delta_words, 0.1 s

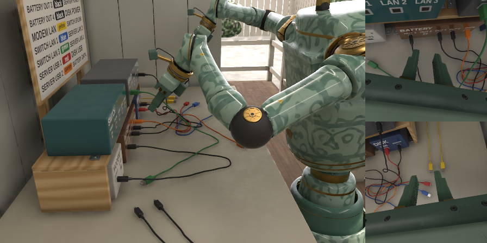R 17 278 1417, -60 80 -2, -1 1 100, 31. L -88 340 942, -55 81 19, 32 -1 95, 27. Base. Camera 1324, -1 39 92, 100 2 0

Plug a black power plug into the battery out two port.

R right 0 tipaway 0 L right 3 down 16 near 53 cw 8 B500500500
